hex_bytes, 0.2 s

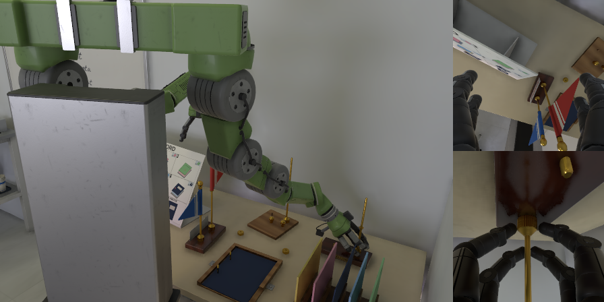R 478 763 1063, 70 69 -20, 28 0 96, 27, tips 18 -22 146, 18 21 146, -18 8 146, -18 -8 146. L -90 482 1362, 0 100 0, 98 0 -17, 126, tips 18 74 147, 18 -74 147, -18 -74 147, -18 74 147. Base. Camera 815, 1 36 93, 100 -2 0

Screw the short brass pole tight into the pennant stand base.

800800800800800800AC18007C880680081680680089180680076F806800800800800800800000800800800800800800800800800800800800800800800
